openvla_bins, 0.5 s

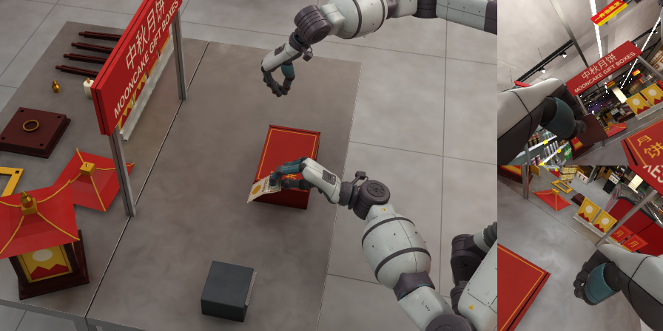R 101 -235 1964, 16 70 70, -96 -4 27, 0, tips 21 50 153, 30 65 154, 6 64 153. L 78 40 1698, -86 18 47, 46 67 58, 0, tips 21 -48 153, 30 -65 154, 6 -67 154. Base. Camera 2246, 0 -68 -74

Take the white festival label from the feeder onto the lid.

128 128 128 128 128 128 0 128 128 128 128 128 128 128 128 128 153 61 191 128 128 128 0 128 128 128 128 128 128 128 128 128 128 128 128
